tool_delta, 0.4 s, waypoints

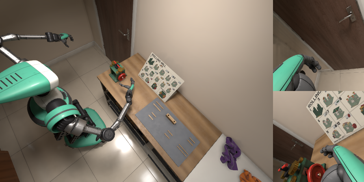R -24 1054 654, -62 9 78, 78 17 60, 96, tips 15 -20 119, 21 113 120, 4 114 121, -13 114 117, -28 109 99. L -577 933 985, 7 98 19, -33 20 -92, 60, tips 15 -9 124, 23 -84 126, 6 -84 125, -10 -40 66, -21 -39 59. Base. Camera 1187, 7 88 46, 100 -7 0

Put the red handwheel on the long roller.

done
